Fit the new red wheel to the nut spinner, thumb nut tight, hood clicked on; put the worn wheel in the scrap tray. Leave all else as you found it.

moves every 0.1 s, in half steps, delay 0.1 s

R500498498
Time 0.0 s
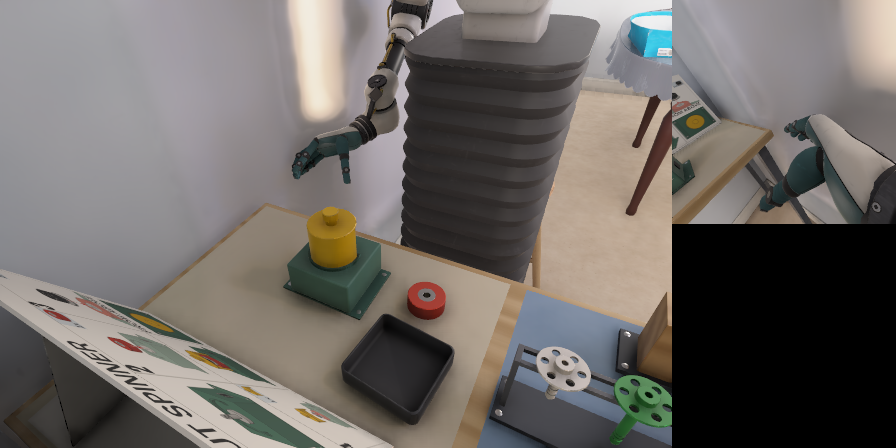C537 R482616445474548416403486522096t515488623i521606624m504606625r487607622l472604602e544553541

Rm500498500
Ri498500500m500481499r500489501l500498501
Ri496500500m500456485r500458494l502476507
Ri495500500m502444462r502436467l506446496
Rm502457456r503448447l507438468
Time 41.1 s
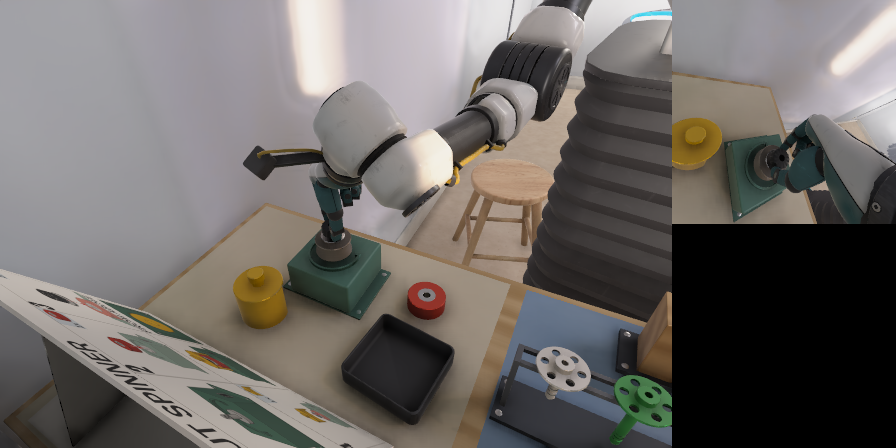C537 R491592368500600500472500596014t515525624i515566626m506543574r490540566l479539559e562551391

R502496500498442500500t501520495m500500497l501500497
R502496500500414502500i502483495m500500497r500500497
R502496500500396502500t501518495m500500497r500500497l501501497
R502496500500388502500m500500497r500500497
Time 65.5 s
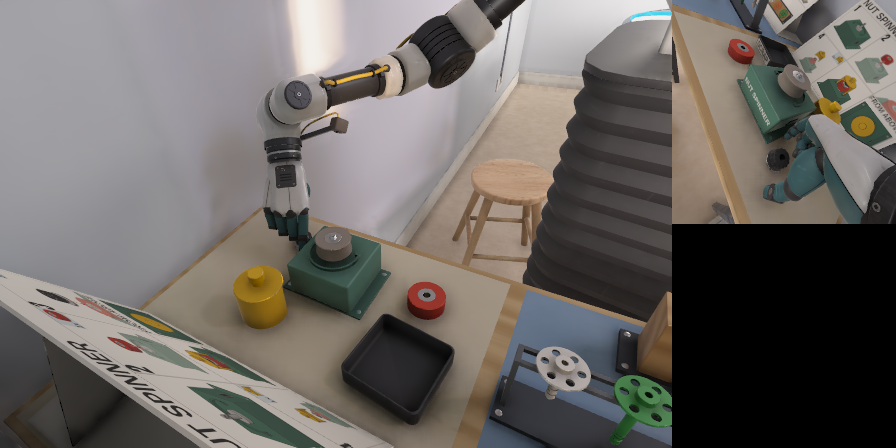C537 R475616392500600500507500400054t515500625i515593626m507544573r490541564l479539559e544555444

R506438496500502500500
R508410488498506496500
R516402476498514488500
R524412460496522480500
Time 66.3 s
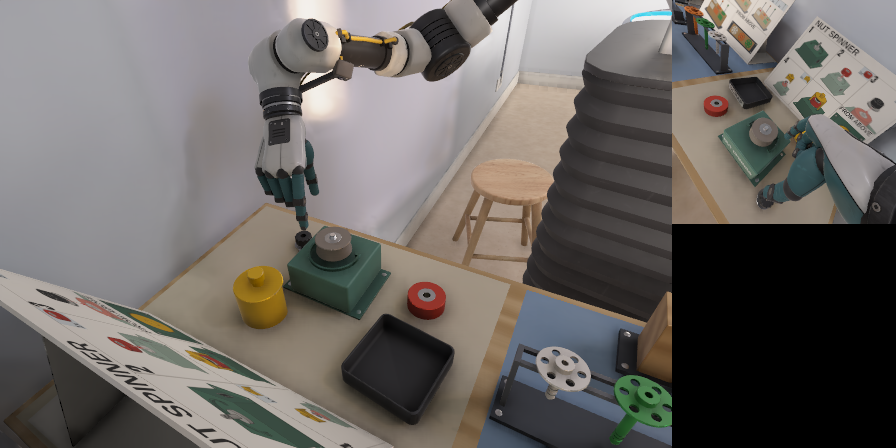C537 R482590380518598495485498401054t515500625i515593626m506544574r490541565l478539560e542553448

R528492454494530476500
R526498458496530476500
R522508468496526478500
R514514482496520482500
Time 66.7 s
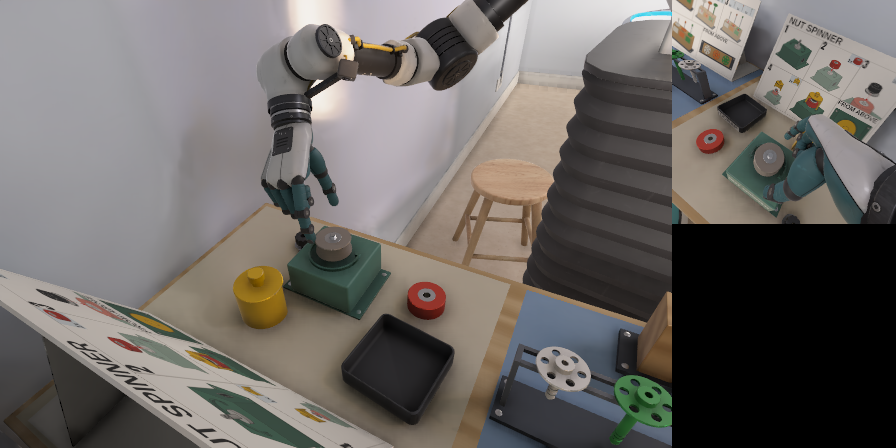C537 R487590370533593486464499407054t515500625i515593626m506544574r490541565l478539560e545556443

R506514494498514490500
hold
R502500500500502500500
hold
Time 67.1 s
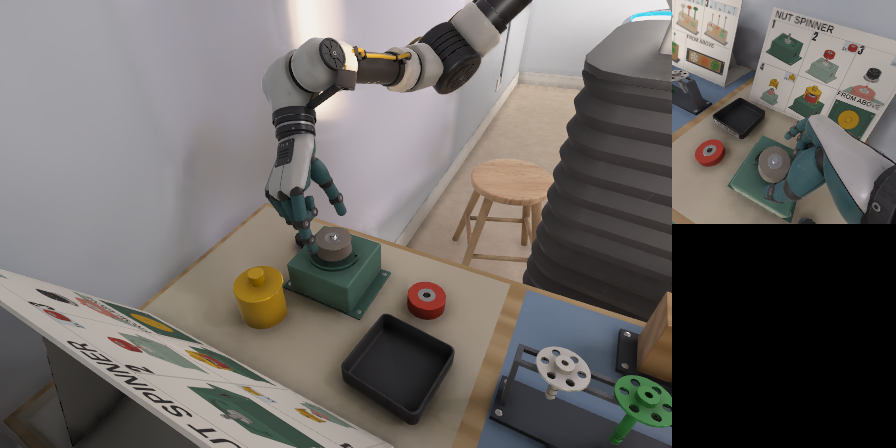C537 R488592368538591482456500410054t515500625i515593626m506544574r490541565l478539560e546557443

hold
R506506498t500504500i500496500
R510516496
R510522496t500504500
R508518498t500504500i500496500
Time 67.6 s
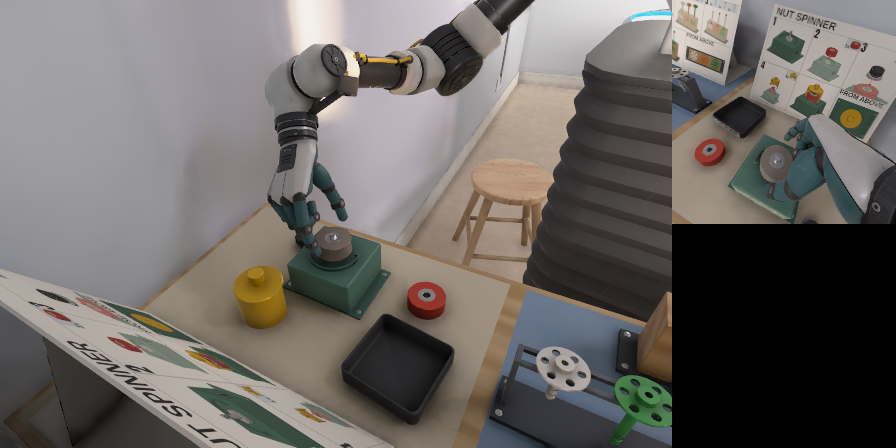C537 R489595368538591482456500410049t515503625i515590626m506544574r490541565l478539560e547558442

R506514498t500504500
R506508500t500504500i500497500
Rt500504500i500496500
R504498500t500504500
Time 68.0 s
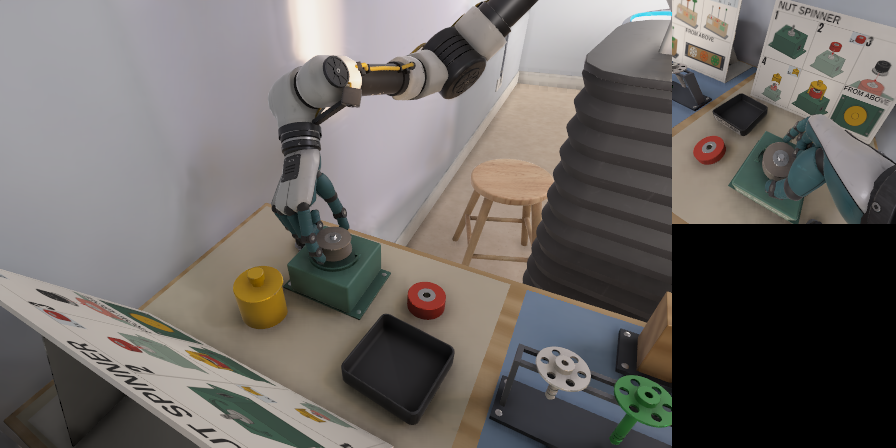C537 R490598367538591482456500410043t515507625i515586626m506544574r490541565l478539560e548559442

Ri500496500
Rt500503500i500496500
Rt500503500i500496500
Rt500503500i500496500
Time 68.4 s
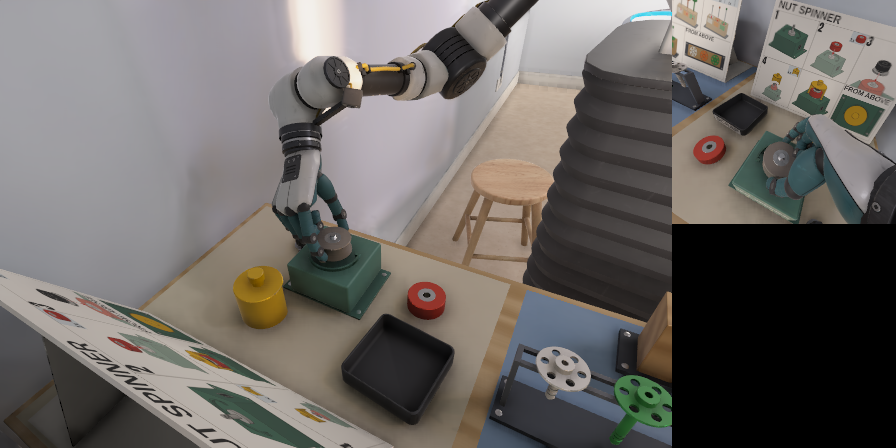C537 R490598367538591482456500410037t515511625i515581626m506544574r490541565l478539560e548559442

Rt500499500i500495500
Rt500498500i500495500
Rt500507499i500493499l500500499
Rt501516498i502485497m500500497r500500497l501500497
Rt501523497i502479496
Rm500500497r500500497
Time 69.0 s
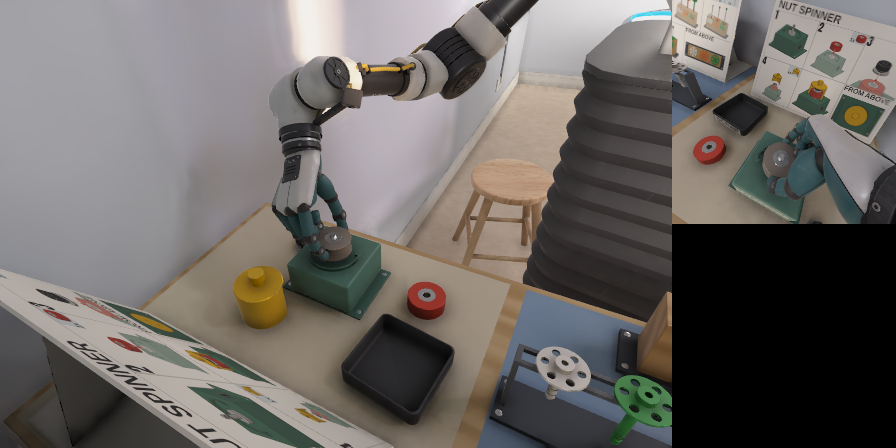C537 R490598367538591482456500410034t515512624i515577625m507544573r490541564l479539558e548559442

Rt501523496i502477495m500500497r500500497l501500498
R504494502m500500497l501500498
Rm500500497r500500497l500500498
Ri503478495m500500497r500501497l500500498
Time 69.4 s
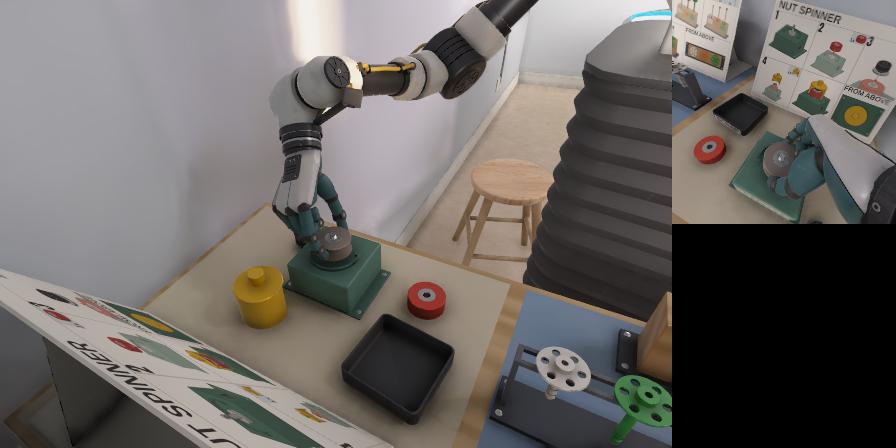C537 R490598367538591482456500410033t515513624i514577625m507544569r490540561l479539555e548559442

hold
Rm500500497r500501497l500501498
hold
R502488500m500500497r500501498l500501498
R502474500
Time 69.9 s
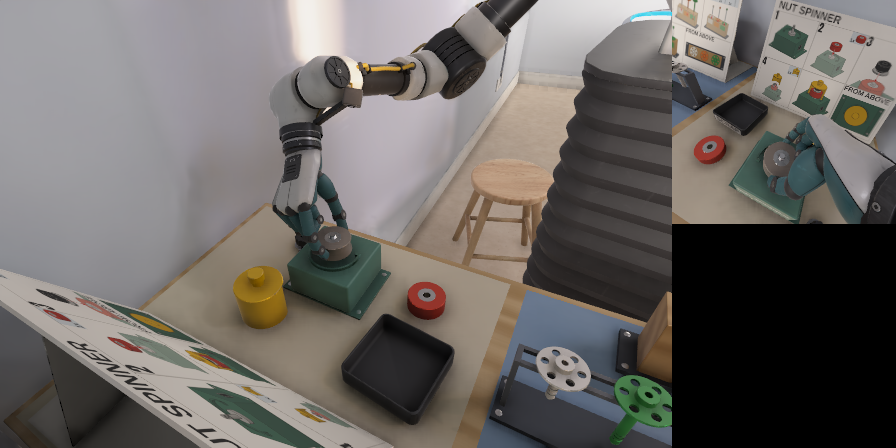C537 R490598367538591481456500410032t515513624i515578625m507544565r490541557l478540553e548559442

R506452494500502500500
R512432482500508500500i503477495m500501499r499501499l500501499
R526436458500516500500
R541466424498528500500
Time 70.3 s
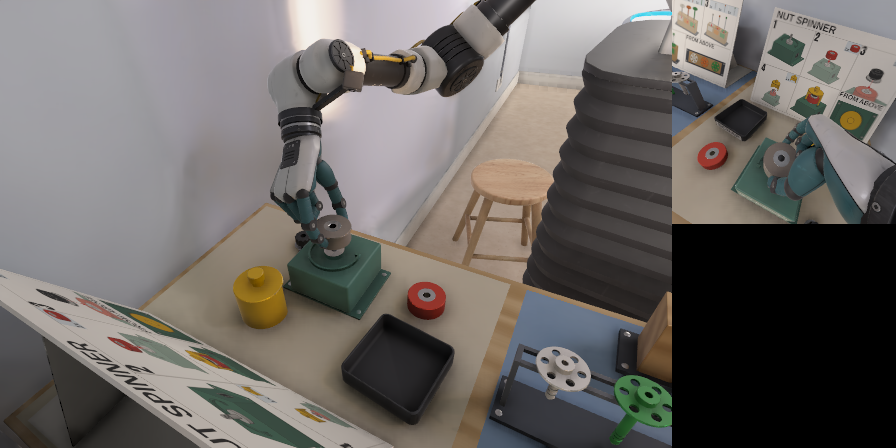C537 R491590366537591481454500411033t514512624i515577625m507544563r490542556l478541551e548559443

R553498404500538500500
R555514398500542500500
R553522402500540500500
R551530406500540500500
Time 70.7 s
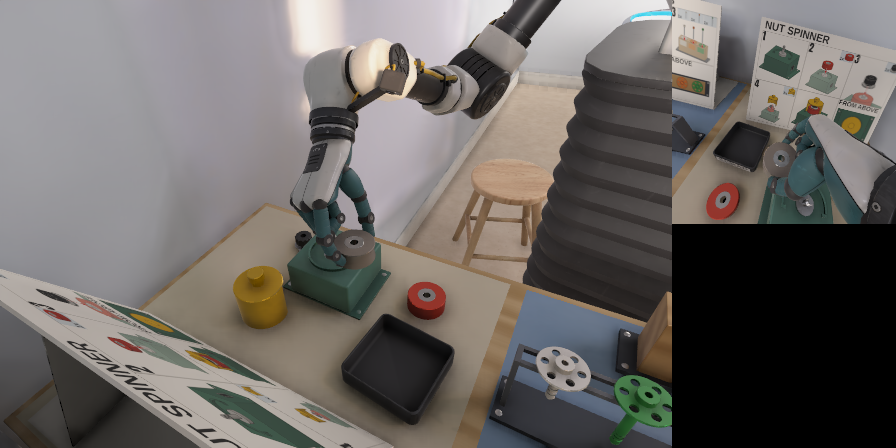C537 R499588348532591472434500425033t514512624i515577625m507545563r489543556l478542551e559567429

R547538416500540502500
R543548426500542502500
R536552444500536502500t503523496
R524550466500528500500
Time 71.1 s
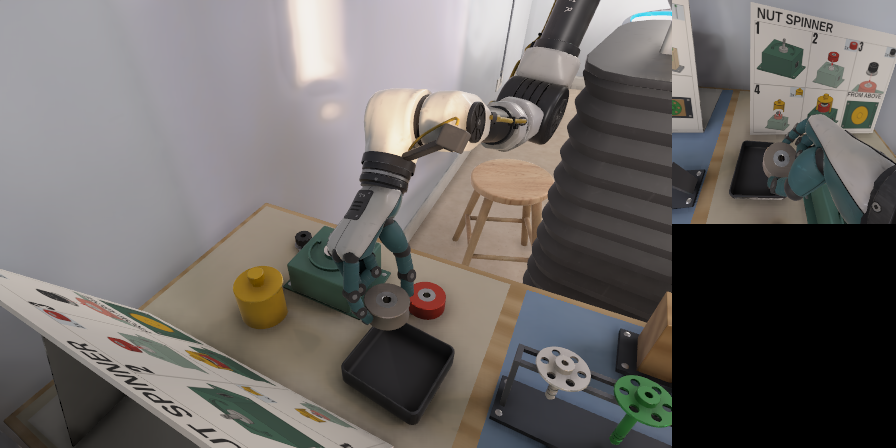C537 R508596330523590464416500446033t514512624i515577625m507545563r489543556l478542551e577572410

R512536486500518502500
R504518496500510502500
hold
hold
